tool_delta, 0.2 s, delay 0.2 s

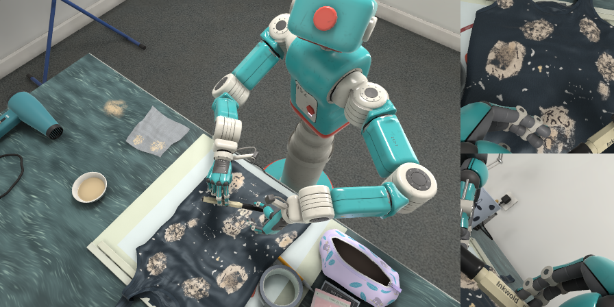R -17 710 324, -2 77 -63, -17 -63 -76, 6, tips 10 21 82, 18 36 83, 4 37 84, -6 28 37, -14 28 34. L 50 717 298, -57 51 64, 25 -64 73, 27, tips 10 -12 82, 16 -49 83, 4 -49 83, -6 -27 43, -14 -26 39. Camera 804, 0 84 54, 100 0 0

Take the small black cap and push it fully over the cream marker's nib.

R500500500500500500494t506526487i496489495m499486492r500500500l500499500 L500500502499501500501t500500500i500500500m500500500r500500500l499500499
